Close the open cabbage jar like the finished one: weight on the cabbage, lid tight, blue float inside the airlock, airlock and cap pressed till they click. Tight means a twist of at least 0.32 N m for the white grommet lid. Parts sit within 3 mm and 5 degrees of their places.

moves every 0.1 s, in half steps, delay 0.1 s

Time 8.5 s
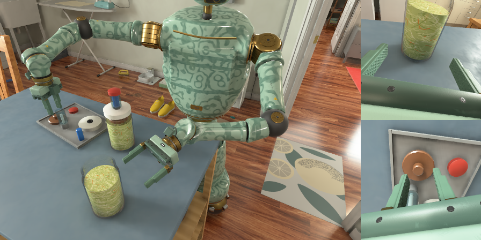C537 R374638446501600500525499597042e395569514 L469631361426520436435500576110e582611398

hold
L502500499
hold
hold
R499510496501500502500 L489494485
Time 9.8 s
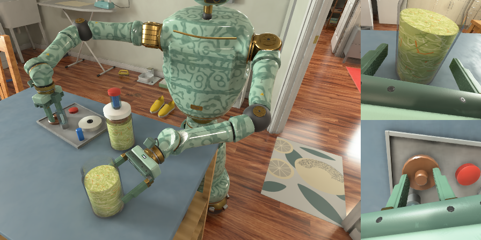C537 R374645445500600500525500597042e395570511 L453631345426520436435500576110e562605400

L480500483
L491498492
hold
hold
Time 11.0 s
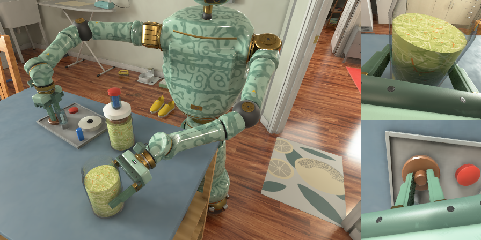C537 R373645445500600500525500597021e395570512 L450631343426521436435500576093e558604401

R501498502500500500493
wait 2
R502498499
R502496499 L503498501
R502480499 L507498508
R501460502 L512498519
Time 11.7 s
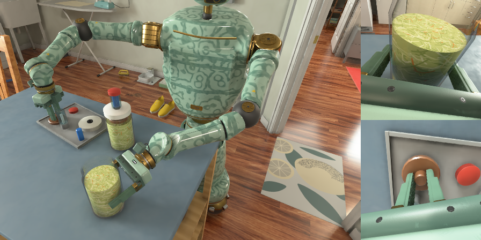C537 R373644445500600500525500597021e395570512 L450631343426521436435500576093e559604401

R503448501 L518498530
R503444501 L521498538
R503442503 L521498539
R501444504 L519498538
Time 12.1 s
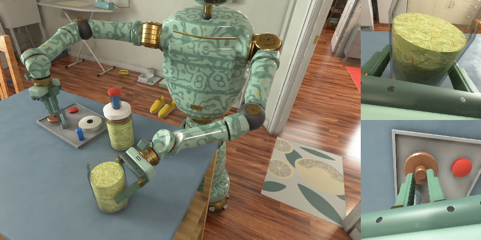C537 R374634445500600500525500597015e395568514 L454631349426521436435500576093e565606399

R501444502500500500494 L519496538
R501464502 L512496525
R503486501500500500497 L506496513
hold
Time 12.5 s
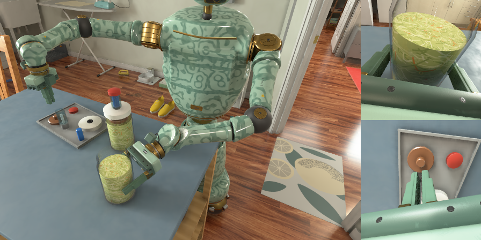C537 R374625445500600500525500597000e396567515 L457631354426521436435500576093e568608399

hold
R503514501500500500540 L501498502500500500500
R502530499500500500540
R502540499500500500535
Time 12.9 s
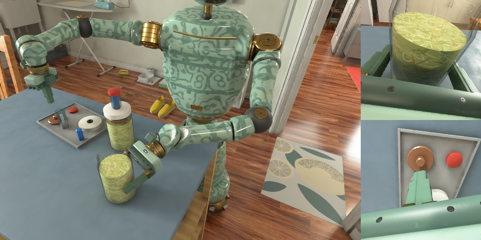C537 R374628444500600500525500597037e395567514 L457631354426521436435500576093e568608399

R500542500
R501540502
R501532502
R503518501
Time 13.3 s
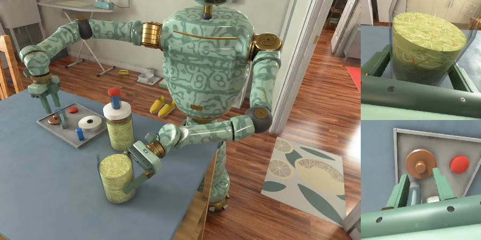C537 R374636444500600500525500597042e395569513 L457631354426521436435500576093e568608399

hold
R500498500
hold
R500500500
R501516502
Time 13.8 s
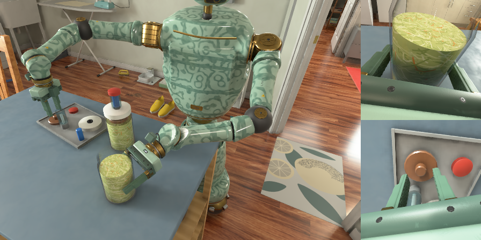C537 R374637444500600500525500597042e395569513 L457631354426521436435500576093e568608399

R498532501
R498534501
R501524502
R501512502
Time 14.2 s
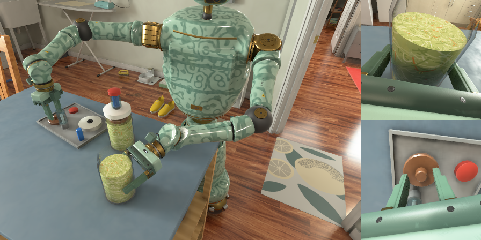C537 R374643444500600500525500597042e395570512 L457631354426521436435500576093e569608399

hold
hold
R501498502500500500494
hold
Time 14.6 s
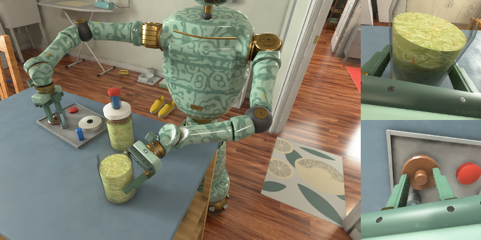C537 R374644444500600500525500597041e395570512 L457631354426521436435500576093e568608399

R501500502500500500494
hold
R500498500500500500494
hold
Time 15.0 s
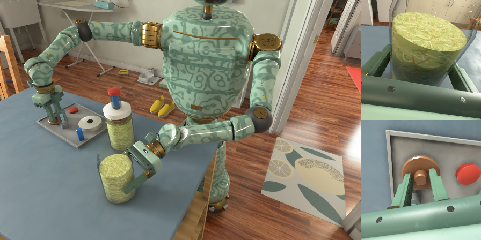C537 R374645444500600500525500597024e395570512 L457631354426521436435500576093e568608399

R502498499500500500494
hold
R501500502500500500494
hold
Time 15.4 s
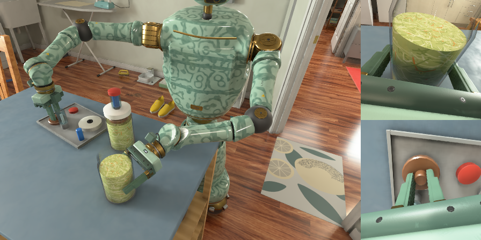C537 R374644444500600500525500597021e395570511 L457631354426521436435500576093e568608399

R501500502500500500494
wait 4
R501480502 L507498510
R501460502 L513498521
R503446501 L518498530
R503442501 L520498536
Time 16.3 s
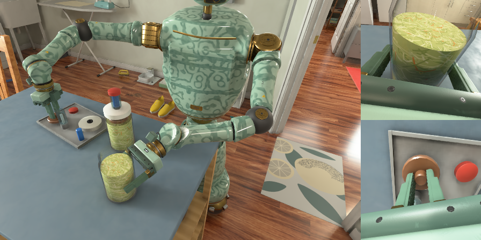C537 R374639444500600500525500597021e395569513 L458631357426522436435500576093e571609399

R501442502 L519498534
R503444501 L517496534
R503444501 L519496534
R502442499 L519496534
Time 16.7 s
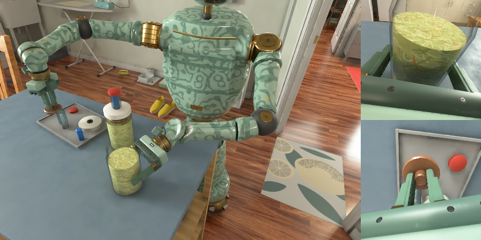C537 R374626444500600500525500597021e395567514 L463632364426522436434500576093e575612400

R509434495500496500500 L519496532
R520428489500494500500 L518496530
R540424474500492500500e502466480 L515496527e513506502
R559426460500490500500 L511494520e509506503
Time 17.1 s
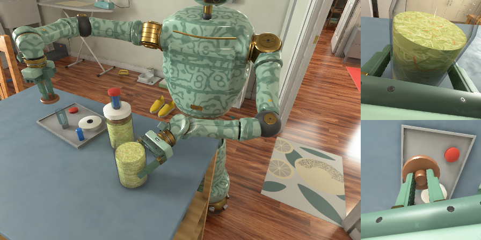C537 R376614442500600500522500598021e396563512 L466632369426522436435500576093e579614400

R570430450500488500500 L507494510
R573440447500488500500
R578444443500488500500
R580450443500488500500 L501494502
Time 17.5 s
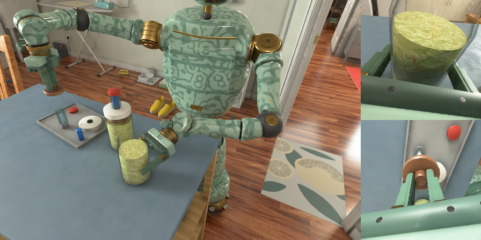C537 R393599430499600500512500599021e397554502 L467632371426522436435500576092e579614401

R582454442499488498500
R584458441497488499500
R584464441498488501500
R585466439500488500500
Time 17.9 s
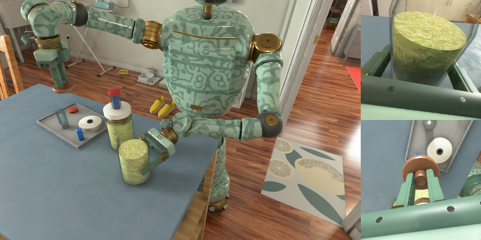C537 R411590417499600500504500600021e401547489 L467632371426522436435500576092e579614401

R585468439499488498500
R585472439497488499500
R585478439498488501500
R587480438498488501500
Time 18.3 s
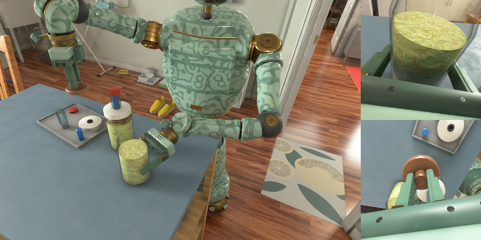C537 R429585404500600500495500600021e409542473 L467632371426522436435500576092e579614401

R589486438500488500500
R587490438500488500500
R587496436498490501500
R589504436497488499500
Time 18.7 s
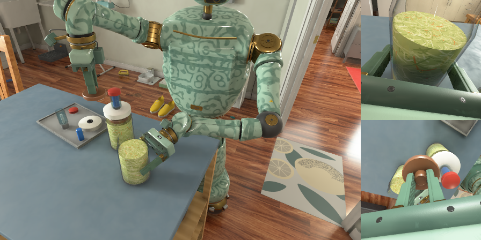C537 R448583391500600501486499599021e422539458 L467632371426522436435500576092e579614401

R587516438497488499500
R582530442498488501500
R569550448498488501500
R556566459498490501500
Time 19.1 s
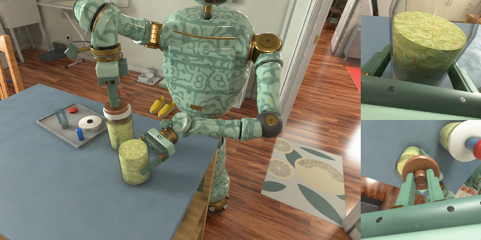C537 R465590378500600500477500597021e436543445 L467632371426522436435500576092e579614401

R534566474498492501500
R514550491498494501500
R502526499
R499508503
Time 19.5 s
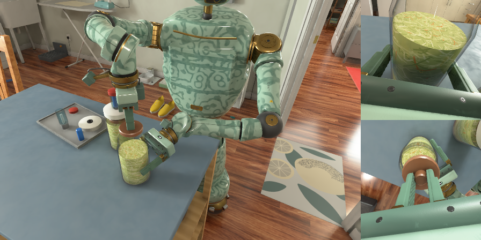C537 R470601375500600500473500596021e439549440 L467632371426522436435500576092e579614401

R499498503
R499498503500500500500
hold
R501500502
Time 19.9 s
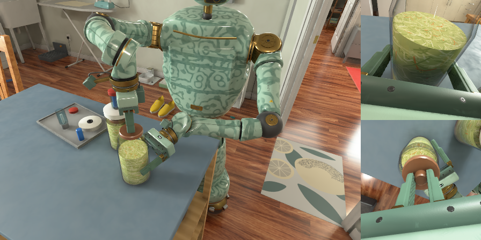C537 R470602375500600500473500596021e438549440 L467632371426522436435500576092e579614401

R499510498
R498526494
R499538496
R500544500
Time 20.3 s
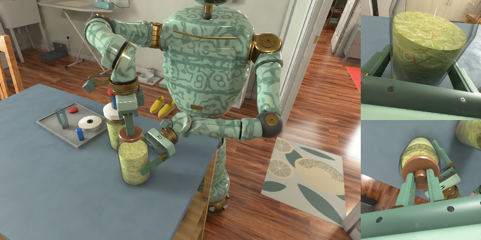C537 R470606373500600500473500596021e438552439 L467632371426522436435500576092e579614401

R501542502
R501538504
R501526502
R501516502
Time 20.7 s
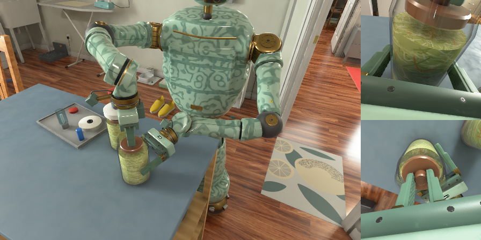C537 R470615373500600500473500596021e437557439 L467632371426522436435500576092e579614401

R501506502
hold
hold
R501502504500500500512
hold
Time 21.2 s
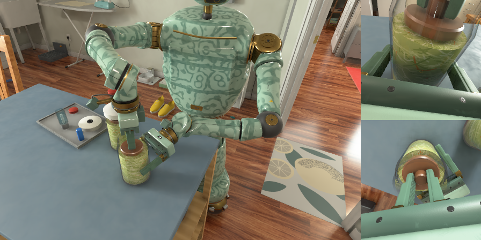C537 R469616373500600500473500596021e437557439 L467632371426522436435500576092e579614401

hold
R501498502
R501486502
R501466502
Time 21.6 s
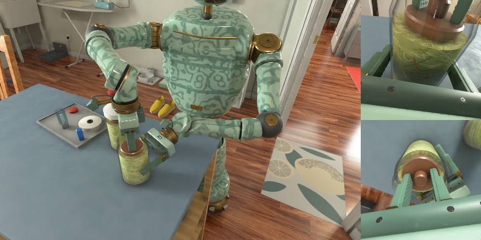C537 R469615373500600500473500596033e437557439 L467632371426522436435500576092e579614401

R503446503
R503432503
R500422506
R495414510
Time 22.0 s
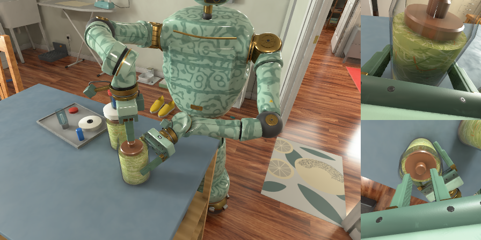C537 R469603374500600500473500596033e439550440 L467632371426522436435500576092e579614401

R484412522500500500540
R469416540500500500540
R453434557500500500540
R441456572500500500532
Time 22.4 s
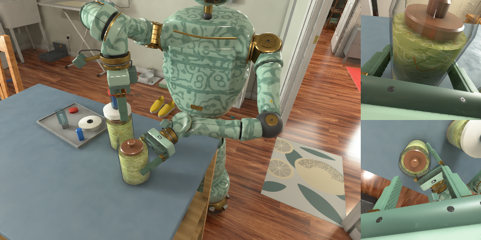C537 R463586381500600499473501596082e434540447 L467632371426522436435500576092e579614401

R435480578
R430500582
R432516581
R433526580
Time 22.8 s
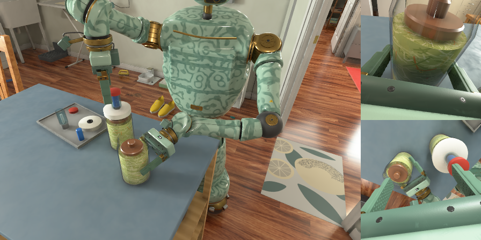C537 R448585397500600499473501596103e417539463 L467632371426522436435500576092e579614401

R435534578
R437542577
R438550575
R439552572
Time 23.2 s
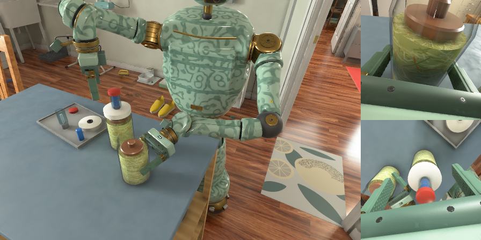C537 R433595414500600499473501596103e405545479 L467632371426522436435500576092e579614401

R442558569
R444562567
R449566563
R452572560
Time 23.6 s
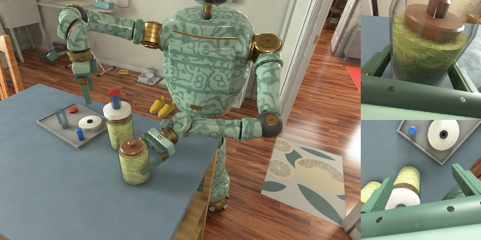C537 R421609427500600499473501596103e398555495 L467632371426522436435500576092e579614401

R455578555
R459582549
R465588543
R473592534
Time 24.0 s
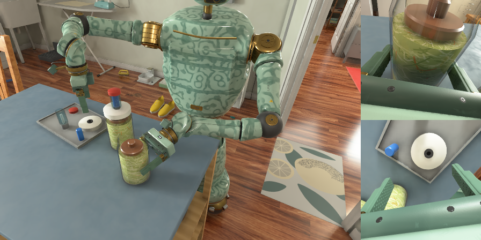C537 R412627437500600500473501596103e395565507 L467632371426522436435500576092e579614401

R480582523
R492562513
R498538507
R501514502
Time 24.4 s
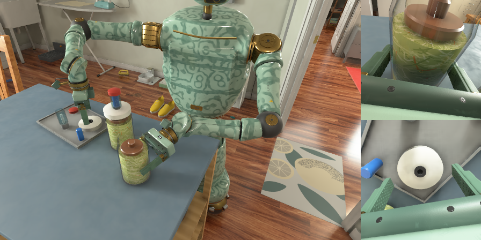C537 R410639439500600500473500596103e395569509 L467632371426522436435500576092e579614401

hold
hold
R501498502
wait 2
R501496504
hold
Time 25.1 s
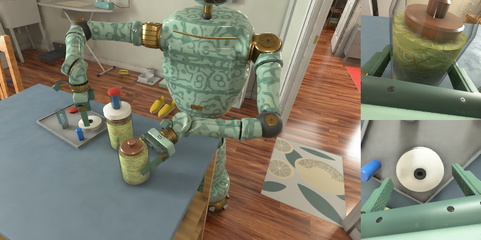C537 R410639439500600500473501596103e395569509 L467632371426522436435500576092e579614401

hold
hold
R506512498
R510524497
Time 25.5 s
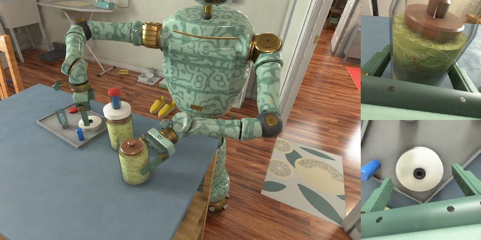C537 R411641439500600500473500596103e395569509 L467632371426522436435500576092e579614401

R508532499
R504532501
R503524501
R501516502
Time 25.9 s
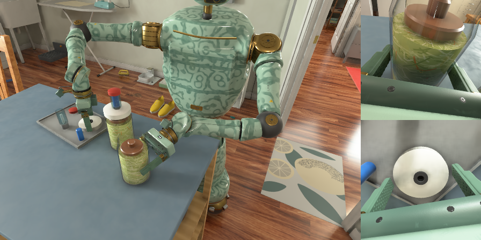C537 R412647438500600500473500596103e395571507 L467632371426522436435500576092e579614401

hold
hold
hold
R503498501500500500493
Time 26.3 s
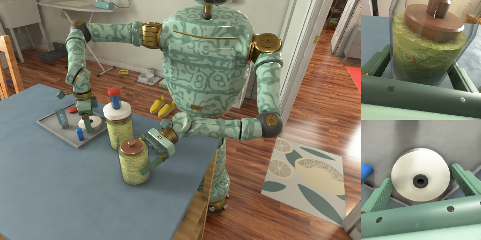C537 R412648439500600500473501596102e395571507 L467632371426522436435500576092e579614401

hold
R501498502501500502493
hold
R501498502500500500493
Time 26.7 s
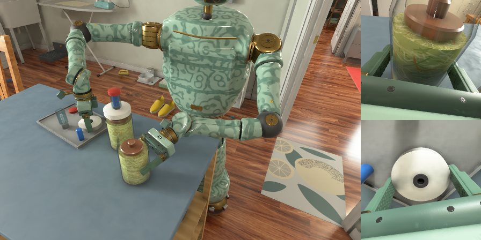C537 R412648439500600500473500596091e395571506 L467632371426522436435500576092e579614401

hold
R503498501500500500493
hold
hold
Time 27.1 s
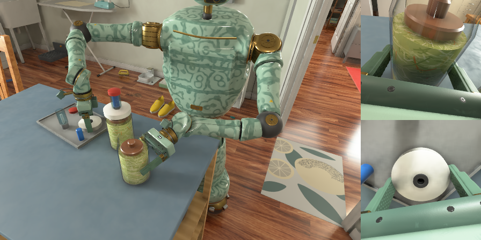C537 R412648438500600500473500596091e395571506 L467632371426522436435500576092e579614401

R501498502
hold
R501488502
R501470502
R501454502
R503446501
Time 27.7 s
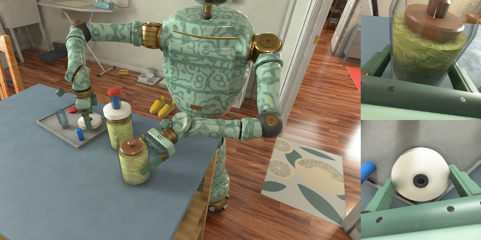C537 R412642438500600500473500596091e395570508 L467632371426522436435500576092e579614401

R503438501500496500500
R504424499500488500500
R507412496500482500500
R511400490500478500500
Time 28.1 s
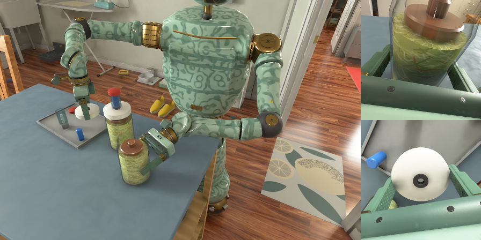C537 R413624438500600499464500593091e395567509 L467632371426522436435500576092e579614401

R518396484502476499500e503458478 Le502500499
R524396476502476499500e506452467
R533400466500476500500e509450457
R541406459500476500500e514446447
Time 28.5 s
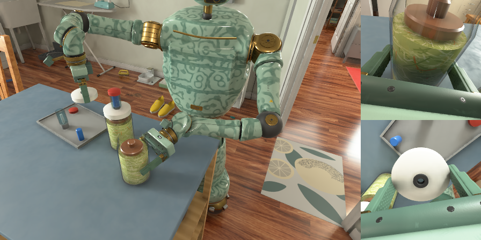C537 R417606433500600500450500586091e396557502 L467632371426522436435500576092e579614401

R547414451500476500500
R552424441500476500500
R559436435498476501500
R566448430498476501500
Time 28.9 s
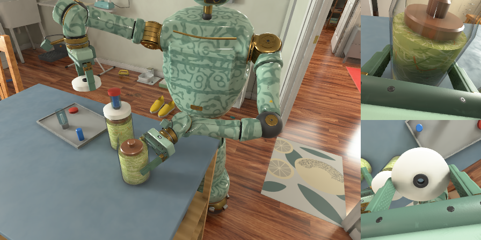C537 R430588418500600500434500575091e402546488 L467632371426522436435500576092e579614400

R569462427499476498500
R572474422499476498500
R571484420498476501500
R573494420498476501500
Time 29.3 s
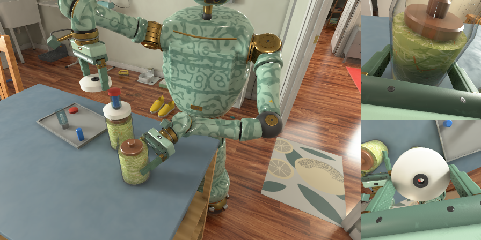C537 R443584404500600501423500563091e413539469 L467632371426522436435500576092e579614400

R572506422498476501500
R572516422498476501500
R570528423498476501500
R566540424497476499500
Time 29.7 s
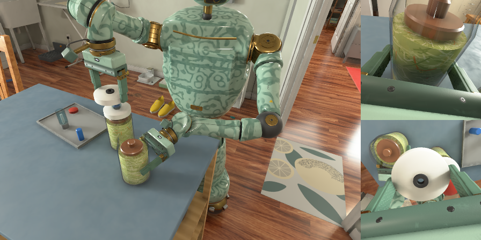C537 R458587387500600501412499548091e427540452 L467632371426522436435500576092e579614401

R558554433497476499500
R551568442496476501500
R536572457496480501500
R520562477498486501500
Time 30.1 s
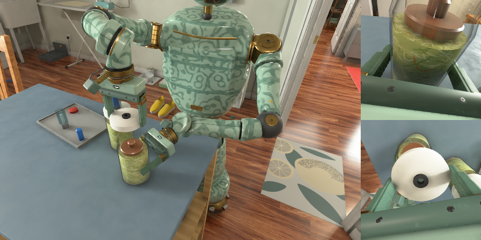C537 R470602374500600500405500532091e439547441 L467632371426522436435500576092e579614400

R506540492498492501500
R500516500
R499502503500498500500
hold
